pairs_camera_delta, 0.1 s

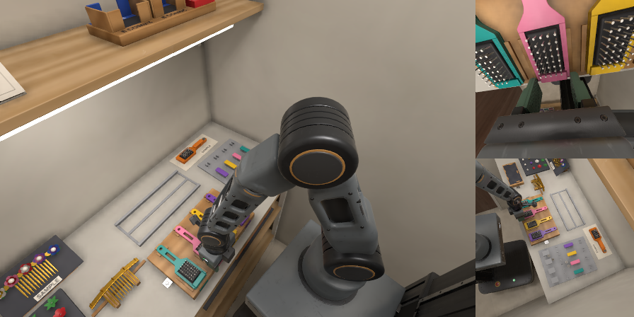R -55 291 695, 0 69 73, 57 -60 56, 51. Base. Camera 759, 1 -68 -73

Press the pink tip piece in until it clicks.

position x=+2 y=-2 z=-5 rotation rx=-0.4 ry=+0.1 rz=-0.3
